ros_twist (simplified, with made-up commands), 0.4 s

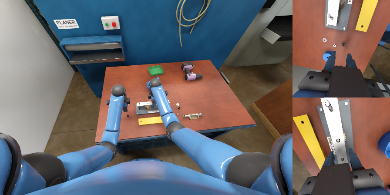R 577 -60 94, 0 0 -100, 99 11 0, 48. L 499 152 146, 8 -1 -100, -99 -11 -8, 36. Base. Head 0 55. Camera 103 -1 845, 57 0 -82, 0 -100 0

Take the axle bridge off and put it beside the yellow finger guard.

right_twist: {linear: {x: 0.000, y: 0.000, z: -0.002}, angular: {x: 0.00, y: 0.01, z: -0.02}}
right_gripper: {position: 0.000}
left_twist: {linear: {x: 0.000, y: 0.000, z: 0.000}, angular: {x: 0.00, y: 0.00, z: 0.00}}
left_gripper: {position: 0.036}
cmd_vel: {linear: {x: 0.000, y: 0.000}, angular: {z: 0.000}}
head: {pan: 0.00, tilt: 0.00}
